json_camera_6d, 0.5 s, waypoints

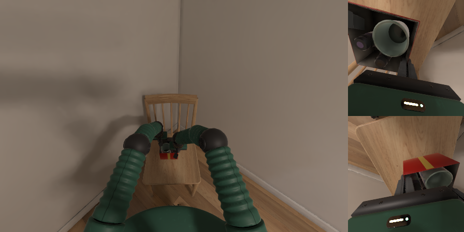R 27 250 984, 0 48 87, -100 1 0, 2. L -102 195 1037, 0 50 87, -100 1 -1, 2. Base. Head 0 48. Camera 1507, 0 -67 -75
{"right": {"position": [0.027, 0.250, 0.984], "rotation": [0.013, 0.875, -0.484, -1.000, 0.012, -0.005], "gripper": 0.002}, "left": {"position": [-0.102, 0.195, 1.037], "rotation": [0.013, 0.868, -0.496, -1.000, 0.011, -0.007], "gripper": 0.002}, "base": [0.000, 0.000, 0.000], "head": [0.001, 0.838]}

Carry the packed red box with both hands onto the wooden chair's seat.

{"right": {"position": [0.025, 0.291, 1.036], "rotation": [0.029, 0.877, -0.480, -1.000, 0.022, -0.021], "gripper": 0.000}, "left": {"position": [-0.104, 0.236, 1.089], "rotation": [0.007, 0.873, -0.488, -1.000, 0.006, -0.004], "gripper": 0.000}, "base": [0.001, 0.000, -0.001], "head": [0.001, 0.838]}
